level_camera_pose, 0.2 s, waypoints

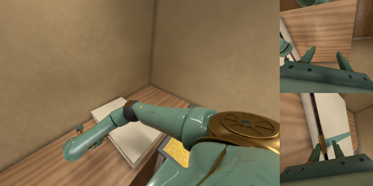R -213 546 328, 28 64 72, 46 -75 48, 38. L -430 349 10, 3 99 12, -90 8 -44, 70. Base. Head -42 36. Camera 650, 0 59 81, 100 0 0
R447637332528564572546425548038 L393587253503599512410508456070 B500500500 E500500

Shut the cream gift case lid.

R447642332528562573545424548038 L393587253502599512411507456070
